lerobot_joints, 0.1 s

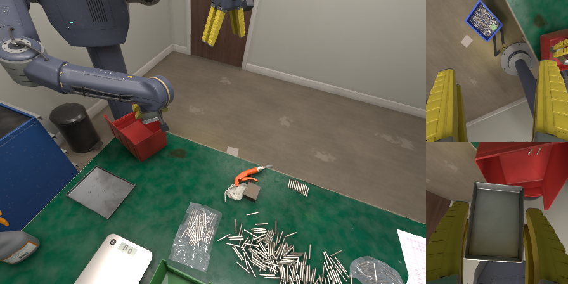R joints 79 -13 -96 61 -107 126 19, 429 178 206, -63 -14 -77, 21 -98 0, 82. L joints 143 -11 122 122 29 64 106, 392 466 446, 0 0 -100, 41 -91 0, 110. Camera 1088 218 756, -62 22 -76, 26 96 7
{"right_j1.pos": 79.0, "right_j2.pos": -12.8, "right_j3.pos": -95.5, "right_j4.pos": 60.7, "right_j5.pos": -107.0, "right_j6.pos": 125.9, "right_j7.pos": 19.0, "right_grip.pos": 74, "left_j1.pos": 142.8, "left_j2.pos": -11.2, "left_j3.pos": 122.4, "left_j4.pos": 121.8, "left_j5.pos": 29.1, "left_j6.pos": 64.2, "left_j7.pos": 106.1, "left_grip.pos": 100}

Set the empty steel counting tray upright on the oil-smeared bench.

{"right_j1.pos": 81.6, "right_j2.pos": -15.1, "right_j3.pos": -96.8, "right_j4.pos": 62.3, "right_j5.pos": -109.6, "right_j6.pos": 123.2, "right_j7.pos": 16.4, "right_grip.pos": 66, "left_j1.pos": 142.8, "left_j2.pos": -11.1, "left_j3.pos": 122.4, "left_j4.pos": 121.8, "left_j5.pos": 29.1, "left_j6.pos": 64.2, "left_j7.pos": 106.1, "left_grip.pos": 100}
